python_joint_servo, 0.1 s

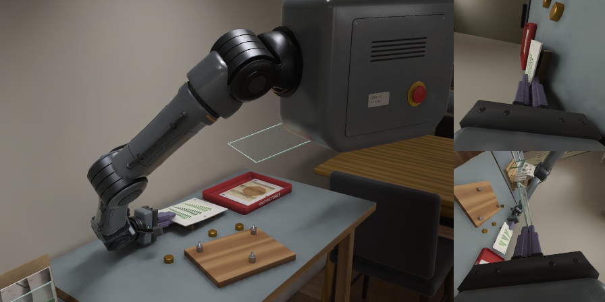R joints -12 56 1 131 -53 29 133, 319 -133 325, 5 98 -21, 1 21 98, 2. L joints 29 44 -67 56 -9 56 125, 515 234 40, 40 -90 -15, -7 14 -99, 8. Torso joints 642. Base. Camera -712 670 682, 84 -43 -32, -46 -89 -1
right.servo_j([-0.214, 0.986, 0.025, 2.292, -0.925, 0.501, 2.315])
right.gripper.move(0.002)
left.servo_j([0.503, 0.760, -1.171, 0.983, -0.156, 0.979, 2.188])
left.gripper.move(0.008)
torso.move(0.642)
base.move(0.000, 0.000, 0.000)

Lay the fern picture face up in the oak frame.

right.servo_j([-0.216, 0.984, 0.026, 2.290, -0.924, 0.504, 2.313])
right.gripper.move(0.000)
left.servo_j([0.504, 0.760, -1.172, 0.983, -0.156, 0.980, 2.189])
left.gripper.move(0.000)
